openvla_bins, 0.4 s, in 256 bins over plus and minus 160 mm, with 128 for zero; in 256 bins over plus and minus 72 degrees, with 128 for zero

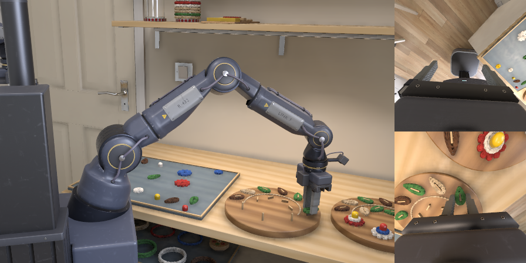R 332 222 1151, -1 96 28, 29 27 -92, 26. L -597 -89 1298, -2 96 28, 97 -5 22, 110. Base. Camera 582, 2 -96 -28

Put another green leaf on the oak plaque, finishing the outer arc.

128 134 130 128 128 128 47 128 128 128 128 128 128 255 128 128 128
